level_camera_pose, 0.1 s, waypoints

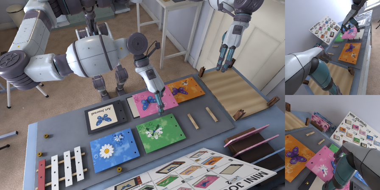R 38 577 421, 1 100 -1, 45 -1 -89, 80, tips 25 -5 152, 30 52 80, 6 139 154. L 376 508 603, 0 100 0, 34 0 94, 119, tips 22 14 152, 30 -130 154, 6 -130 154. Base. Camera 1449, -2 80 60, 100 3 0
R510644355501600499545499411080t500500500i500500500m500500500 L594627401500600500534500594119t500500500i500500500m500500500 B500500500

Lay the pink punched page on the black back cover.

R495646360500600499544500410065t498507500m501484503 L594627401500600501534500594119
